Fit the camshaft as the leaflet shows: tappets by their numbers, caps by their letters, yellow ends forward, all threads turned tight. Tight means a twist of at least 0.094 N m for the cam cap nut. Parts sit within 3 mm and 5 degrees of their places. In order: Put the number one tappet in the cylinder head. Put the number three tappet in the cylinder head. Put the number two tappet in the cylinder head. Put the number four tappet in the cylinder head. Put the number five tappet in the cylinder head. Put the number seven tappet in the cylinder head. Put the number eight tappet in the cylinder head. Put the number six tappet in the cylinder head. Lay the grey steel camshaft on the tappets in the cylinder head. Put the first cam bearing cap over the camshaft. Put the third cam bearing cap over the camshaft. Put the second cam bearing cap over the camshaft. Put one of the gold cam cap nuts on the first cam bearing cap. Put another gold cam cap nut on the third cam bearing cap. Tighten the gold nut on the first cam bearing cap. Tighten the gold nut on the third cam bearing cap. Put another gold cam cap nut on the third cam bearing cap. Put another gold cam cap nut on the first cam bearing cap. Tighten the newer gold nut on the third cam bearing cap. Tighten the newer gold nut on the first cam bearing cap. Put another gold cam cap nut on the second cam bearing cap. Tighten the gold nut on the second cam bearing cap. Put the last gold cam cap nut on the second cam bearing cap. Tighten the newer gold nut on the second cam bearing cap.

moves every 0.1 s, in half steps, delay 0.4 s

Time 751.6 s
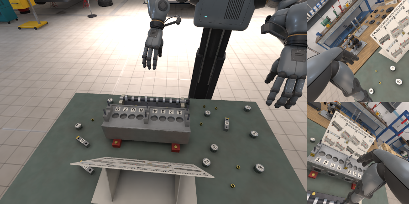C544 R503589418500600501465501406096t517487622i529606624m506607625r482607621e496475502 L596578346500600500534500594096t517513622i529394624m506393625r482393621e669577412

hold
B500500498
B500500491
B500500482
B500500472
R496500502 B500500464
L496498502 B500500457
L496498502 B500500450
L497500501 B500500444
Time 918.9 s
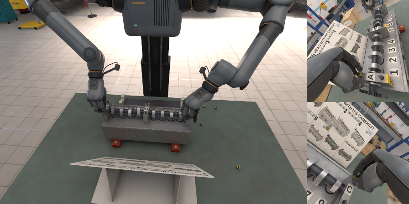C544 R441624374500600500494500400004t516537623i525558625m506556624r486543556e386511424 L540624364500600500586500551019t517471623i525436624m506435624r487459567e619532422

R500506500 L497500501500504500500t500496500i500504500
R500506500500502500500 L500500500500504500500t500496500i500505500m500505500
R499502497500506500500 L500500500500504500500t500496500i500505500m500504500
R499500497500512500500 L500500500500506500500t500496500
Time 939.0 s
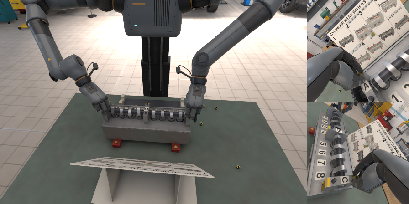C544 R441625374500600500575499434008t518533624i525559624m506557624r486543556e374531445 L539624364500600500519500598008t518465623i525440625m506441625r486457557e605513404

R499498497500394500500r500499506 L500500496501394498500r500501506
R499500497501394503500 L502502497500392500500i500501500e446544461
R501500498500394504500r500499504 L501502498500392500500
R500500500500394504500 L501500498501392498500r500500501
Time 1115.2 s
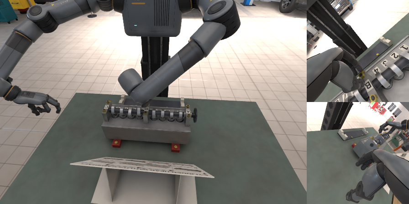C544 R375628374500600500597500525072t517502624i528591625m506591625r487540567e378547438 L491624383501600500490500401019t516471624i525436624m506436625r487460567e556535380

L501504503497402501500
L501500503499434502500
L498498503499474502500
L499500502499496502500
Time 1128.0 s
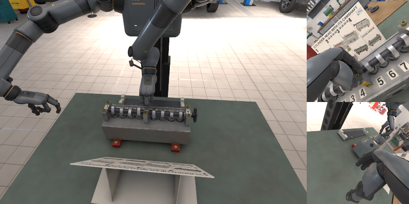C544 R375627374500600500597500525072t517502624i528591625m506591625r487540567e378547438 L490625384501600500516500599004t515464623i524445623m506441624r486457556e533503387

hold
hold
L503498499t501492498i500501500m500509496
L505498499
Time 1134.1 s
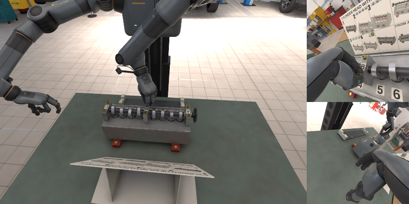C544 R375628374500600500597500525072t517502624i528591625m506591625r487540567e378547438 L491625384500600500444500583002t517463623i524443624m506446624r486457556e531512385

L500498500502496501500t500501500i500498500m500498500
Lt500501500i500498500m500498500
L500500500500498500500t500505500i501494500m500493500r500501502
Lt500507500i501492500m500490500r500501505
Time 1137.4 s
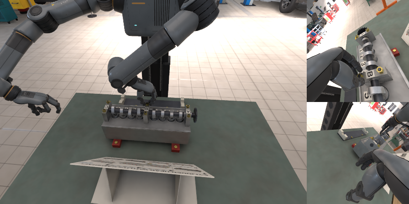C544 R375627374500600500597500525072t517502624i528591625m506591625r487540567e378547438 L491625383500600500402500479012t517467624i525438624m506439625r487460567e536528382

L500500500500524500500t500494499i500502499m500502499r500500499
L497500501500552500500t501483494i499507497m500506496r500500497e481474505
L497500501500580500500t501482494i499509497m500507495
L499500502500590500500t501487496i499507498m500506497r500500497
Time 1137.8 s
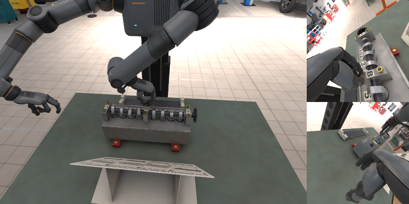C544 R375628374500600500597500525072t517502624i528591625m506591625r487540567e378547438 L491625383500600500402500482008t517467623i525442625m506444625r487460567e535528382

L502498501500592500500t501486495i499508497m500507496r500500497
L500498500500592500500t499483494i499511496m500507496r500500497
L500500500500586500500r500500497
L498500499500554500500t497483493m500505497r500500497
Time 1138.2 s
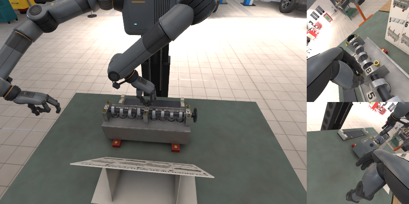C544 R375627374500600500597500525072t517502624i528591625m506591625r487540567e379546438 L491625383500600500402500520003t518464623i524443624m506446624r487460564e532523383

L498500499t497480491i499515494m500505497
Lt501478490i499517493r500499498
Lt502476489i498519492m500503499r500499498
Lt502482493i499515495m500500501
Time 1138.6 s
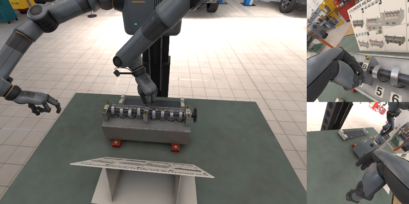C544 R375627374500600500597500525072t517502624i528591625m506591625r487540567e379546438 L491625384500600500441500581002t519464623i525440625m506449622r487460560e531512385

Lt501494498i500505498r500501500
L499500497500496500500t501501500i500499500m500498500r500501501
L499500497500494500500t501502500i500499500m500497500
Lt500502500i500498500m500496501r500500501
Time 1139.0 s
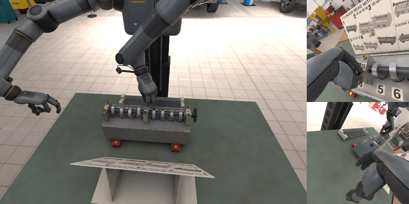C544 R375627374500600500597500525072t517502624i528591625m506591625r487540567e379546438 L491625384501600500444500583000t516462622i525440625m506454620r487459558e531512385

L499500497500496500500t500502500i500498500m500495502
Lt500506500i500495499m500489503r500500502
L499500497499496502500t500506501i500497500m500483505r500500504
Li500498500m500479506r500500505
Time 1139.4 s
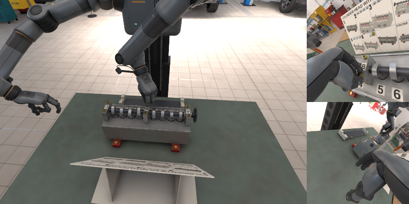C544 R375627374500600500597500525072t517502624i528591625m506591625r487540567e379546438 L491624384501600500442500582003t516465622i525438625m506453619r487460558e531512385

Lm500480506r500500505
Lm500493502r500500504
L503496499t501503501i500499500
L509480501500490500500t501508500i501493499m500497499
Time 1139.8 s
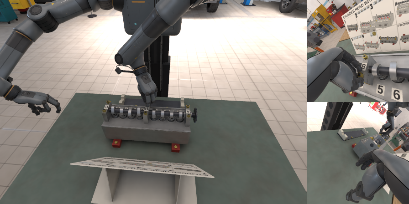C544 R375627374500600500597500525072t517502624i528591625m506591625r487540567e379546438 L491624384500600500441500581012t516469623i525434625m506447620r487460561e531512385

L518466497500476500500t500513500i501488499m500491499
L539472488500450500500t500517500i502484500m500486500
L561486483500426500500t500518500i502483500m500484500
L573494478500412500500t500514500i501487500m500487500
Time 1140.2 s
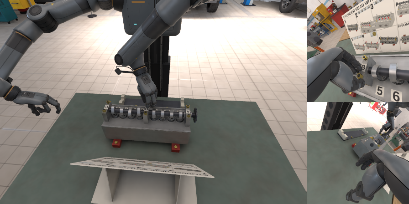C544 R375628374500600500597500525072t517502624i528591625m506591625r487540567e379546438 L491624383500600500440500580023t516472623i525434625m506430625r487460566e531512385

L576496478502408501500i501492500
L578496479500408500500
L579496480500408500500
L577498480500408500500
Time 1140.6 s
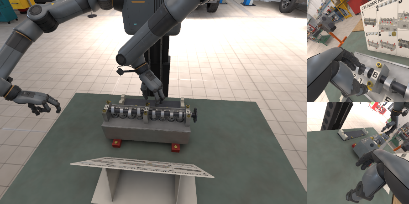C544 R375627374500600500597500525072t517502624i528591625m506591625r487540567e379546438 L499619381500600499416500554056t517489624i527417625m506416625r487460566e539511383

L577500480500408500500
L576500478500408500500
L576500478500410500500e581508520
L577500480500410500500
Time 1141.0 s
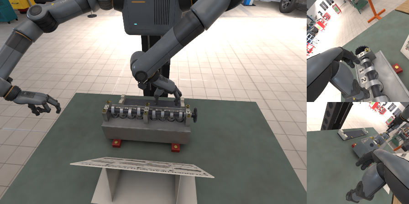C544 R375628374500600500597500525072t517502624i528591625m506591625r487540567e379546438 L518618375500600500403500477072t517498624i528409625m506409625r487460566e560516381

L577500480500408500500
L578500479500408500500
L578500479500410500500
L575500479500410500500
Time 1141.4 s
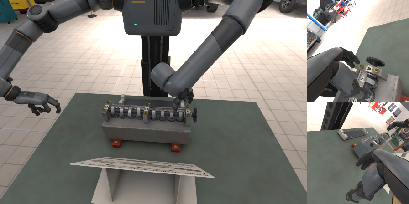C544 R375628374500600500597500525072t517502624i528591625m506591625r487540567e379546438 L533618371500600500434500425072t517498624i528409625m506409625r487460566e574518384

L575500479499408502500e567502551
L577502480499408502500e562496556
L578502479500408500500e559502558
L578506479500410500500e553504559
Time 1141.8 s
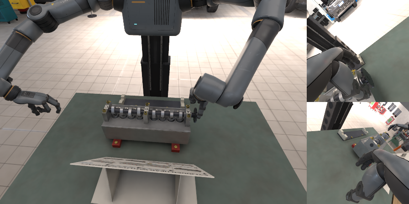C544 R375627374500600500597500525072t517502624i528591625m506591625r487540567e379546438 L550618366501600500499500400072t517498624i528409625m506409625r487460566e593520392

L575508479498410499500e548500561
L573512478498408499500e541498559
L572516480497410501500
L564522482497418501500
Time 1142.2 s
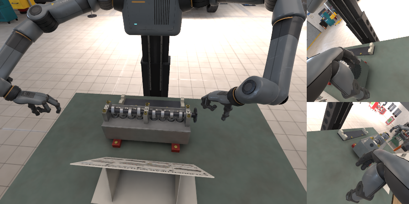C544 R375627374500600500597500525072t517502624i528591625m506591625r487540567e379546438 L567618361500600500565500424072t517498624i528409625m506409625r487460566e607520404

L552528487500428500500
L533532492500442500500
L515530495498458499500
L502518497498480499500
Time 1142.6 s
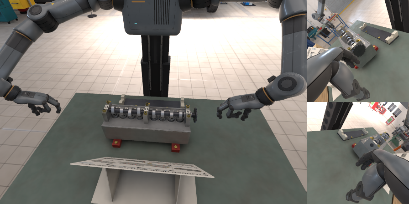C544 R375627374500600500597500525072t517502624i528591625m506591625r487540567e379546438 L586621356500600500600500492072t517498624i528409625m506409625r487460566e618521419

hold
hold
L497500501500500500500
L499500502
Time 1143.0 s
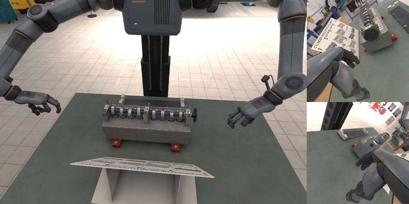C544 R375627374500600500597500525072t517502624i528591625m506591625r487540567e379546438 L592627354500600501595500530072t517498624i528409625m506409625r487460566e620522423

hold
Rt500498500i500503500m500495499
Rt500494500i501507501m500478492
Rt500489499i501511500m500458471
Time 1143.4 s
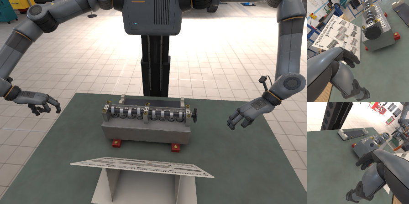C544 R375628374500600500597500525072t517502624i528591625m506591625r487540567e379546438 L592627354500600500595500532072t517498624i528409625m506409625r487460566e620522423

Rt500488498i501510499m500461457
Rt501491498i501506498m500478465
hold
Rm500498493
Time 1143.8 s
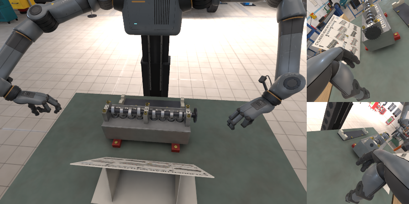C544 R375627374500600500597500525070t516496624i528599625m506566614r487540567e379546438 L592627354500600500595500532072t517498624i528409625m506409625r487460566e620522423

Rt500499500m500499495
Rm500500496
R504496500500490500500t500512502i500498500
R518490501499472502500i499492500
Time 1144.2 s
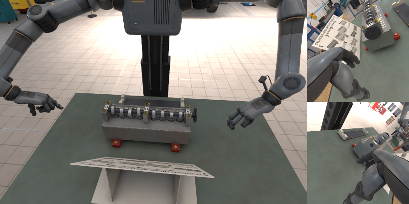C544 R375627374500600500597500525068t517488622i529601625m506544579r487540567e379546438 L592627354500600500595500532072t517498624i528409625m506409625r487460566e620522423

R534486502497452505500t499511501i499491500
R549484504496432507500t499510500i499493499
R560484505497420505500t500511500i500493499
R565484504497414505500t500511500i499491500
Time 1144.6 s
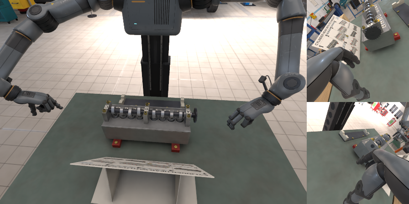C544 R376627374500600500595500531061t517493623i528598626m506544575r487540567e379546437 L592627354500600500595500532072t517498624i528409625m506409625r487460566e620522423

R567486505494410506500t500504500i499491500
R567488505494410506500t500503500i500496500
R566490507493412503500t500501500
R567490505495410501500t500510499i499492499m500500498r500500498
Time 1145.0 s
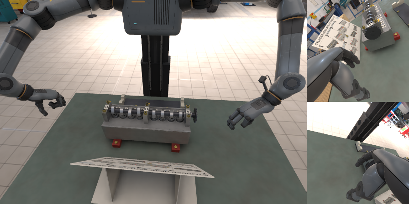C544 R387624375497600496566505575042t517507624i527587625m506544575r487540567e379542434 L592628354500600500595500532072t517498624i528409625m506409625r487460566e620522423

R565490504494410499500t500501500i500499500m500499500r500501500
R565490504494412499500t500505499i499494499m500500499r500500499
R564490505494412499500t500497500i500503500m500500501r500500501
R564490505495410497500
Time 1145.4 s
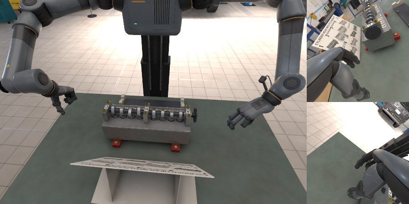C544 R402621375500599489503511599035t517511624i527581625m506544575r487540567e381538430 L592628354500600500595500532072t517498624i528409625m506409625r487460566e620522423

R565490504496410495500
R565492504496412495500
R565492504497412493500
R566492502500410493500
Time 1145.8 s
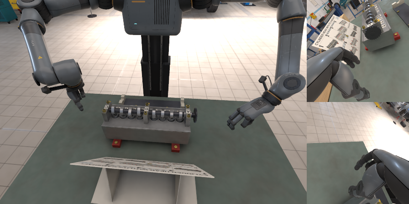C544 R418619376511599488433517572031t517514623i526579625m506544575r487540567e382534426 L592628354500600500595500532072t517498624i528409625m506409625r487460566e620522423

R566492499500410493500
R566494502500412493500e506484490
R566496502501412494500 Le500500500
R567498500503410495500
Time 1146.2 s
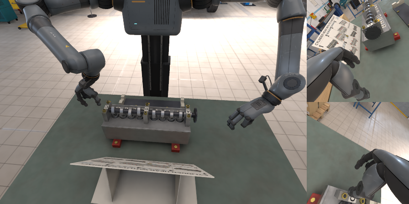C544 R431617377521598496405521521032t517513623i527580625m506544575r487540567e383532425 L592628354500600500595500532072t517498624i528409625m506409625r487460566e620522423

R568500499503410495500
R569506501506410494500
R564512501505414496500
R556518500505422496500
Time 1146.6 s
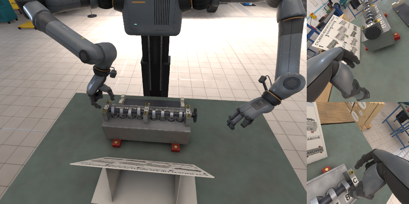C544 R446616377523596512414526456032t517513623i527580625m506544575r487540567e385529422 L592627354500600500595500532072t517498624i528409625m506409625r487460566e620522423

R541524501504434498500
R525526501504450498500
R510520499503468499500
R502510501
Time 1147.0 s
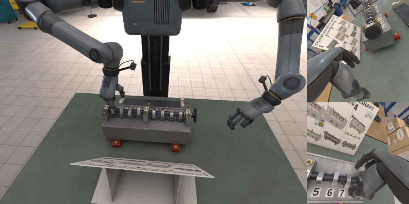C544 R461618378513595529460531414032t517513623i527580625m506544575r487540567e388529418 L592628354500600500595500532072t517498624i528409625m506409625r487460566e620522423

hold
hold
R500498500500500500500
hold
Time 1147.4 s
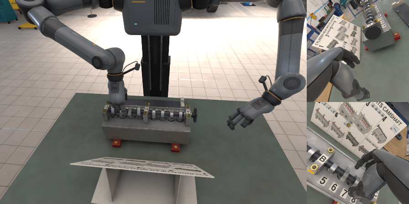C544 R465623378503594534491534406032t517513623i527580625m506544575r487540567e390532415 L592628354500600500595500532072t517498624i528409625m506409625r487460566e620522423

hold
R497516501t500506500i499495500
R496532502
R498540503i500495500
R499538502t500504500i499495500
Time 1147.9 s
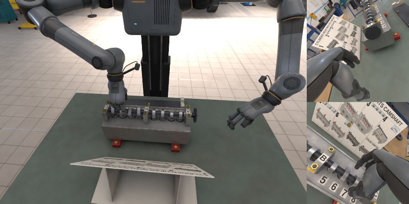C544 R465623378503594534491534406032t517513623i527580625m506544575r487540567e390532416 L592627354500600500595500532072t517498624i528409625m506409625r487460566e620522423

R500532500t500503500
R499524502t500506499i499493499m500500499r500500499
R499514502t500501500i500499500m500500501r500499500
Rt500503499i499496499m500500499r500500499
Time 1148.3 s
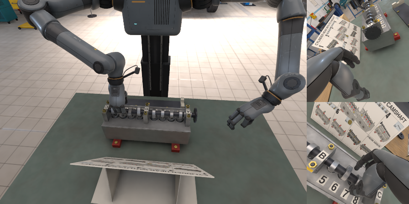C544 R465628378503594534491534406025t517518623i526575625m506544575r487540567e391535415 L592627354500600500595500532072t517498624i528409625m506409625r487460566e620522423

Rt500499501i500502501m500500501r500500501
hold
hold
Ri500501500
